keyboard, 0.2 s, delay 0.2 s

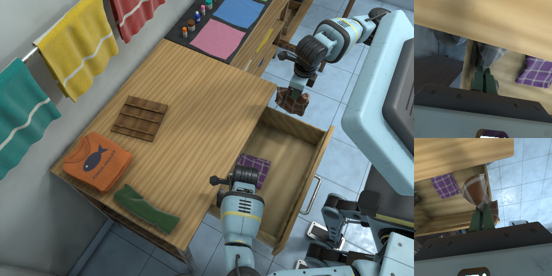R 295 886 657, 1 100 0, 48 0 88, 4. L 73 1059 317, -11 99 -7, 47 11 88, 3. Base. Camera 1811, -1 88 48, 100 2 0

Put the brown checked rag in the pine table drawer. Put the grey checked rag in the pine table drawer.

L> d6 f8 w11 k2 q1 j2
